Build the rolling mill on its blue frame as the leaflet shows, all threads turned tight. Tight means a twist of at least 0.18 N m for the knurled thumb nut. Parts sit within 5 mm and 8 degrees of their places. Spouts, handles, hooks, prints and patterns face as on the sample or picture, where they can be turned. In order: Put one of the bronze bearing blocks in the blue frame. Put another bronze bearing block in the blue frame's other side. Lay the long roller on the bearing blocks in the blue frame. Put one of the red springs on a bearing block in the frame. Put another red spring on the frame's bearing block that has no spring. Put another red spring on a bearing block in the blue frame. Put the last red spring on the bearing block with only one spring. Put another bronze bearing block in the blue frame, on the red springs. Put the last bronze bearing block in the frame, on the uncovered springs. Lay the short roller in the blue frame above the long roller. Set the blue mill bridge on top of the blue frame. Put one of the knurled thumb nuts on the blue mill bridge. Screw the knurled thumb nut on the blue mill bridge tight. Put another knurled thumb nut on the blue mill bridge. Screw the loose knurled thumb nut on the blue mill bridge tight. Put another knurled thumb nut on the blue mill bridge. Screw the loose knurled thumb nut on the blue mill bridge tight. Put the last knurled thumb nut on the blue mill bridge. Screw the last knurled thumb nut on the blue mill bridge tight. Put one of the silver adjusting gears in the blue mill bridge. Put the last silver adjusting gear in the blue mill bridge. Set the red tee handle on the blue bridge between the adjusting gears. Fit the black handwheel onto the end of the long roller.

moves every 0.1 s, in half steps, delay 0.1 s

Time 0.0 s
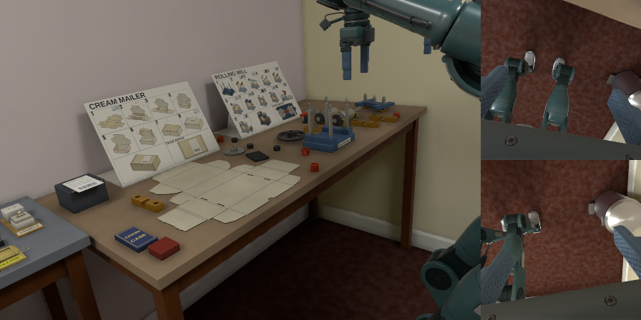C520 R656536572500600501562499579110e725500548 L577540515500600501561500579110e548485446

hold
B503498499
B509494495
B518489489
B527482484
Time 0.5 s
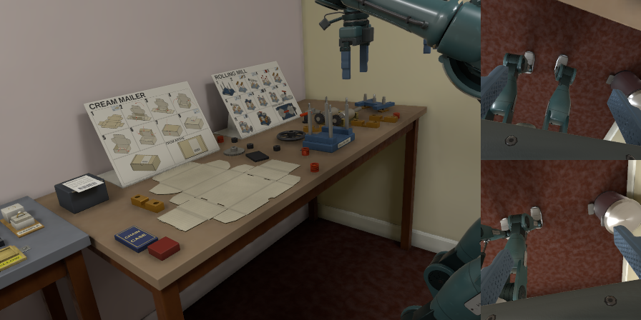C520 R656536574500600501562499578110e725500549 L577540518499600501562500578110e548485448

B536477480
B543472476
B549468472
B552465470
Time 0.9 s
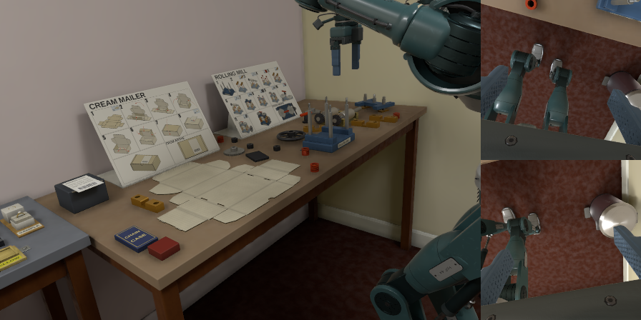C520 R659536591500600501567499574110e725500561 L576540541500600501567500574110e543485470

B556463468
B557462467
B557462467
B554463469
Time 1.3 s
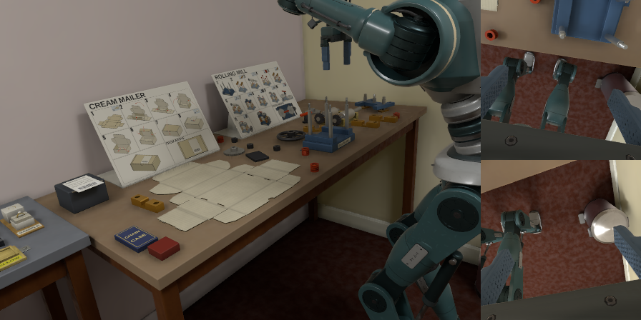C520 R665536621500600501575499566110e729500585 L577540579500600501575500567110e537485516

B551465471
B548469473
B542473476
B534478480
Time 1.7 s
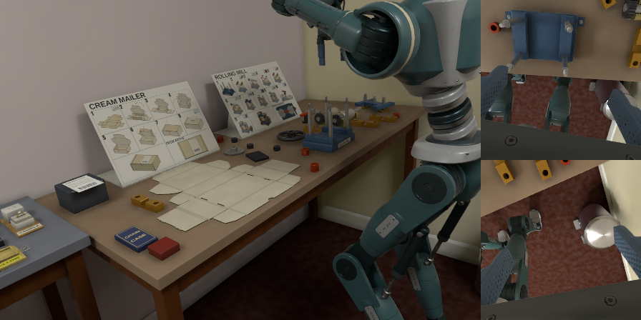C520 R672536640500600501579499561110e732500598 L581540605500600501579500561110e536485541

B526483484
B517489490
B509494495
hold
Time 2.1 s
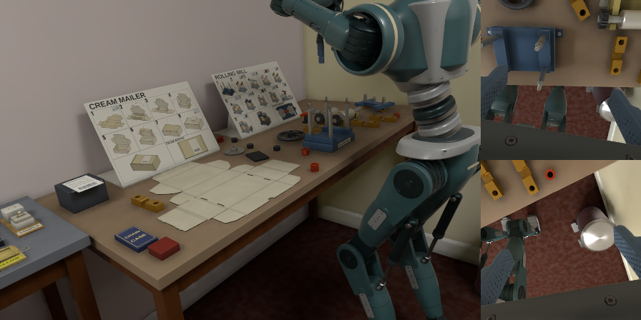C520 R676536651500600501582499557110e735500607 L584540620500600500582500558110e537485560

hold
hold
hold
hold
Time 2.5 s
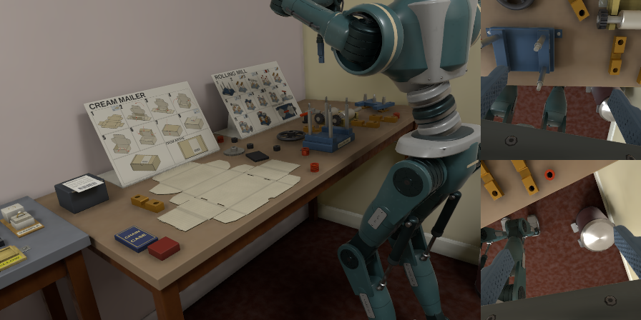C520 R676536650500600501582499557110e735500608 L584540619500600501582500557110e537485561

hold
L489500494
L473500484
L447500469
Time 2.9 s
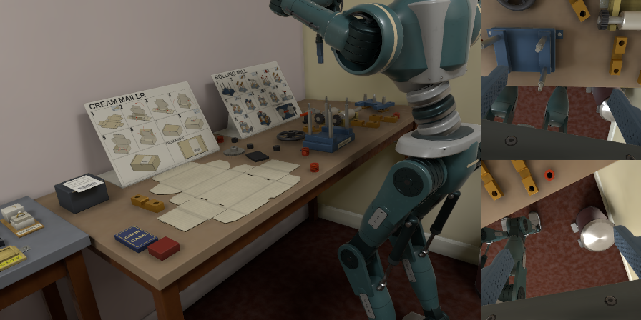C520 R677536650500600501582499557110e735500608 L583540619500600501582500557110e536485561

L425498458
L410498449
L403498445e432504425
L401498444e438504420
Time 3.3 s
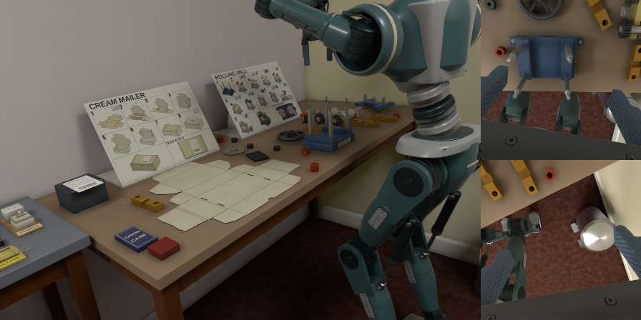C520 R676536650500600501582499557110e735500608 L564540608500600501582499558110e520486546

L403498443e443508417
L401500442e449514416
L399500442e455518416
L401498444e462522417
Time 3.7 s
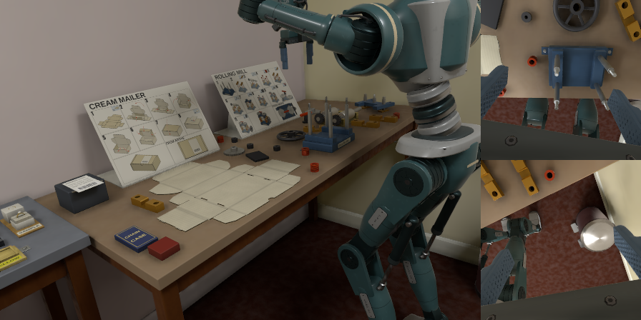C520 R676536650500600501582499557110e736500608 L545540597500600501582499557110e511487533

L403496443e470520419
L403498443e476520421
L401498444e481520424
L399500444e485522427
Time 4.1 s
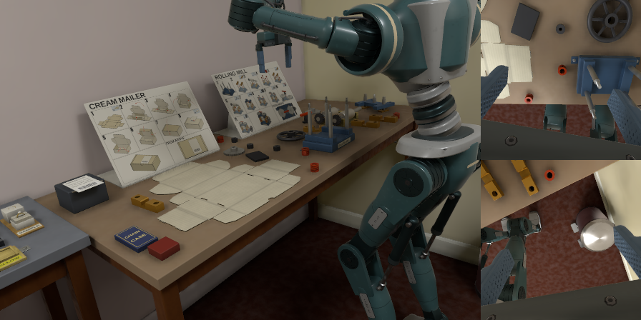C520 R676536650500600501582499557110e735500608 L521539584500600501582500557110e503493511

L403500445e490522435
L414510452e494522444
L429520460
L456528476
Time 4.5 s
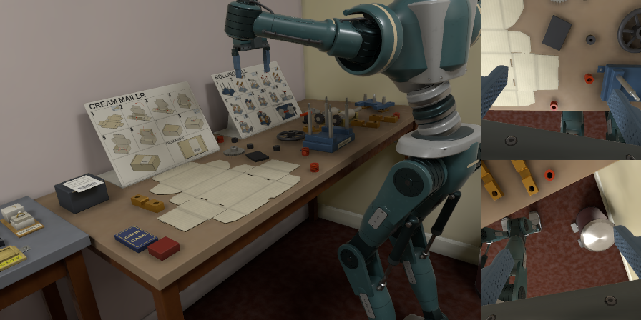C520 R676536650500600501582499557110e735500608 L503541573500600501582500557110e502498499

L482530490
L498518498
L500506500
hold
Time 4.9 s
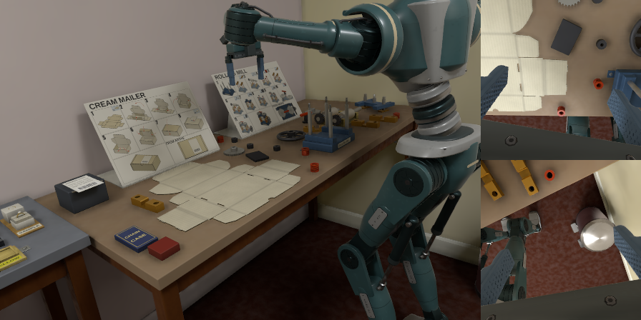C520 R676536650500600501582499557110e735500608 L501545572500600501582500557110e501500497

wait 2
R500504500
R498510502498502502500
R499516504e501514504
R497524505498502502500e499520508
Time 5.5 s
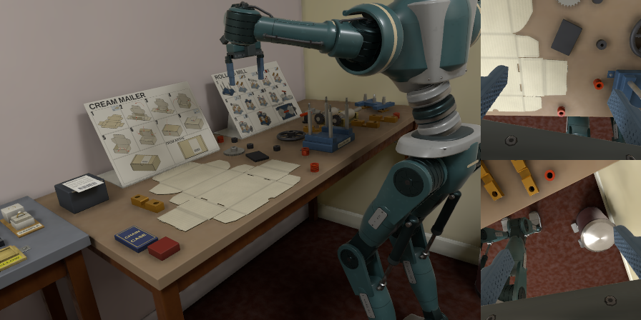C520 R676537651499600500582500557110e736501608 L501545572499600501582500558110e501500497

R493530505497502505500e503522506
R491536505497502507500e501524506
R487542506497502505500e499530510
R483546507497500505500e498530512
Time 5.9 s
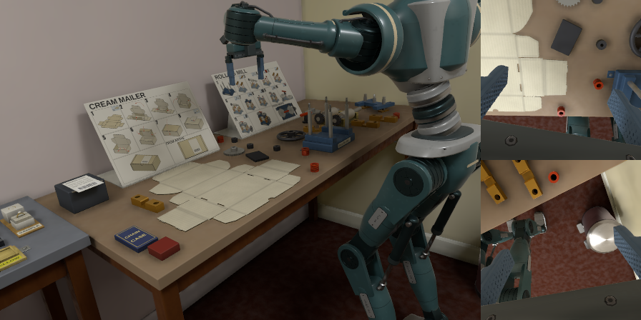C520 R675544652496600498583504555110e736506610 L501545572499600501582500558110e501500497

R477550505497500505500e494532517
R472552504497498505500e493532519
R468552503497496505500e489528522
R466552501496496503500e485524522
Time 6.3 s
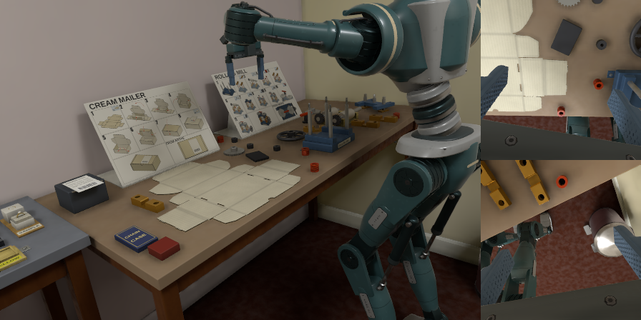C520 R670553653493600496583508556110e734511613 L501545572499600501582500558110e501500497

R462552500498494502500e483524525
R460550500500492502500e481522525
R459546498500492500500e480522527
R461542498502492498500e476512528 Le502496500
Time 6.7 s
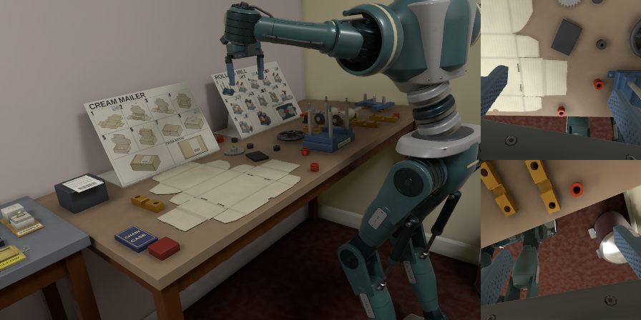C520 R661566653492599494579510560110e730518619 L501545572499600501582500558110e501499497

R465540497504490497500e477504526 Le502498500
R465536499506488497500e476502528
R469534498503488495500e476498528
R475530498503490495500e477494524 Le502496500
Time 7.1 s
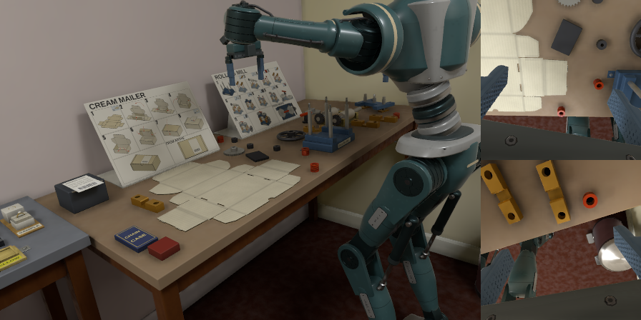C520 R654574653494600495575507566110e725518625 L501545572499600501582500558110e501499497

R482524499505492495500e481492519 Le500504500
R486518500505494495500e482496517
R488516502503494495500e484494514
R492514501503496495500e487492510 Le500498500
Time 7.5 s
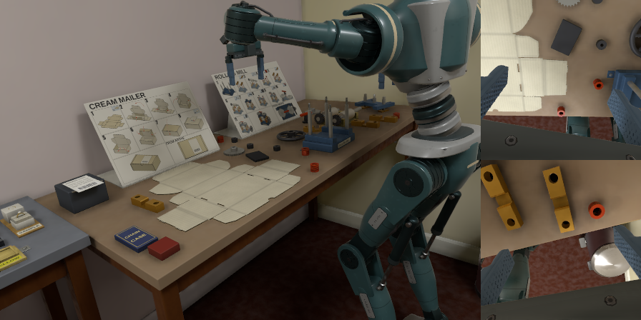C520 R650578653498600498571503570110e721517628 L501545572499600501582500558110e501499497

R496510501504496497500e491494505
R498504500e496498501
Re498498500
R500500500
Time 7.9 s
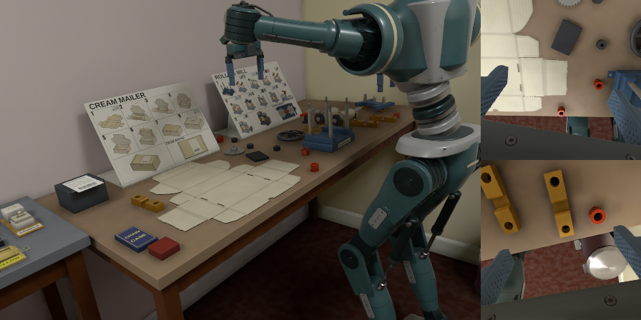C520 R649580653500600500570500572110e720516629 L501545572499600501582500558110e501499497

hold
R500502500500500498500
hold
R500506500500500500460
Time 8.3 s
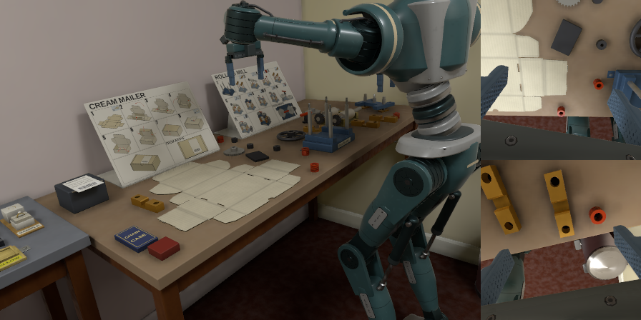C520 R649580653500600500570500572110e719516629 L501545572499600501582500558110e501499497

R500514500500500500460
R502532500500500500460
R502552500500500500460
R500566500500500500460
